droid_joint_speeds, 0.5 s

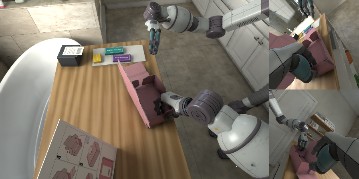R joints 46 33 -2 87 109 -81 -66, 715 -251 147, 16 67 -72, 17 70 69, 27, tips 22 35 153, 30 82 154, 6 82 155. L joints 71 41 -56 104 62 -61 -19, 729 80 62, 20 6 -98, -40 91 -2, 15, tips 21 -42 153, 30 -76 152, 6 -79 154. Torso joints 495. Base. Camera 897 405 723, -7 -59 -81, -99 14 -2

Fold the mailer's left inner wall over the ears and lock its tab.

[0.14, 0.05, -0.40, 0.46, -0.80, 0.37, 0.87, 0.78, 0.000, 0.000, 0.000, 0.000, 0.000, 0.000, 0.000, 0.000, 0.000, 0.00, 0.00, 0.00, -0.01, 0.01, 0.00, -0.01, 1.00, -0.004, 0.000, 0.000, 0.000, 0.000, 0.000, 0.000, 0.000, 0.000, 0.000, 0.000, 0.000, 0.000]
